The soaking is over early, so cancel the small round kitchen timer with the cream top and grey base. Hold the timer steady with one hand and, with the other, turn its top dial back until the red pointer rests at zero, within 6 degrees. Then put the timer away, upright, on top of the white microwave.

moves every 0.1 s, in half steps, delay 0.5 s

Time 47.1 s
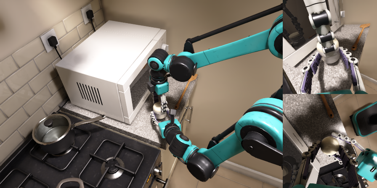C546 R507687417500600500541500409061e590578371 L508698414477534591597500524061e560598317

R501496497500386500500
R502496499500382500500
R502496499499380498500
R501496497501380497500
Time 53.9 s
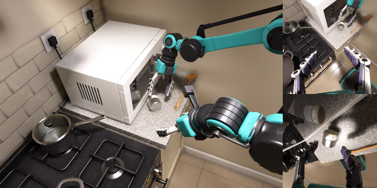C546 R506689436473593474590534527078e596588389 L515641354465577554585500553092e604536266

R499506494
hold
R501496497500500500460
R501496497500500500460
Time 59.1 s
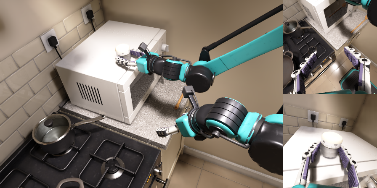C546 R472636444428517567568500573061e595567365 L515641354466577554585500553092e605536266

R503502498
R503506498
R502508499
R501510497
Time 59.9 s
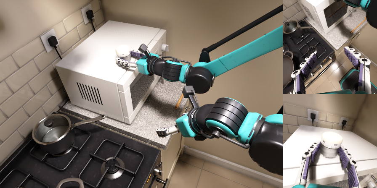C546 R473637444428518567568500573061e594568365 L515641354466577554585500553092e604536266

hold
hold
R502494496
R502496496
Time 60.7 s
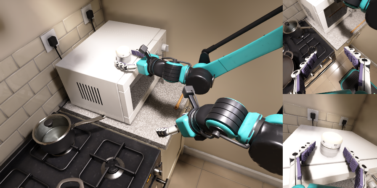C546 R473638444428517567568500573092e594568365 L515641354465577554585500553092e604536266

R547476457480500477500
R547474454474500471500
R551470452470500469500
R552468449469500467500
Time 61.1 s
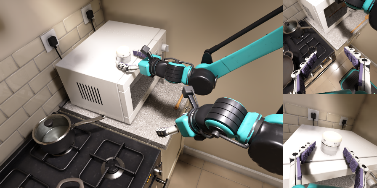C546 R477636440428521566568500573092e597565363 L515641354466577554585500553092e604536266

R552464449469500467500
R549462453470500469500
R545462458471500470500
R539464464475500473500
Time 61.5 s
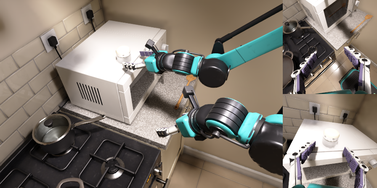C546 R484633434433539563568500573092e607553357 L515641354466577554585500553092e604536266

R533470469479500480500
R525476476484500484500
R517484486490500490500
R509490492
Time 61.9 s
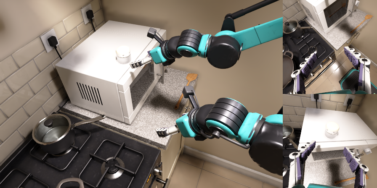C546 R493627425443562553568500573092e618546352 L515641354466576554585500553092e604537266

hold
hold
hold
hold
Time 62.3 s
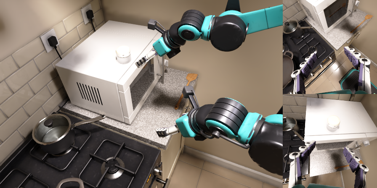C546 R498623421450574546568500573092e622544351 L515641354466577554585500553092e604537266

hold
hold
hold
hold
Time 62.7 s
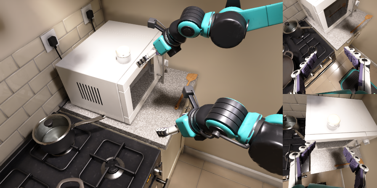C546 R498623421451574545568500573092e622543351 L515641354466577554585500553092e604537266

hold
hold
hold
hold
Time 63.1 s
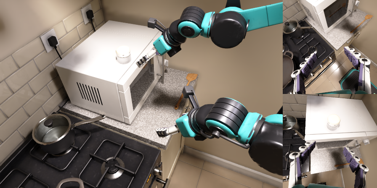C546 R498623421451574545568500573092e622543351 L515641354466577554585500553092e604537266

hold
hold
hold
hold
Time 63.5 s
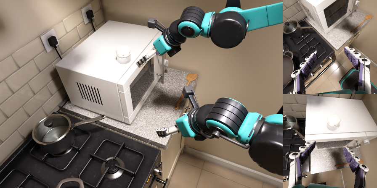C546 R498623421451574545568500573092e622543351 L515641354466577554585500553092e604537266

hold
hold
hold
hold
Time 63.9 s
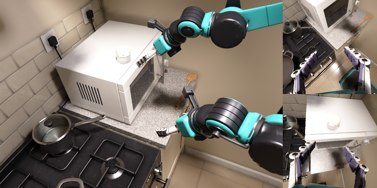C546 R498623421451574545568500573092e622543351 L515641354466577554585500553092e604537266

done
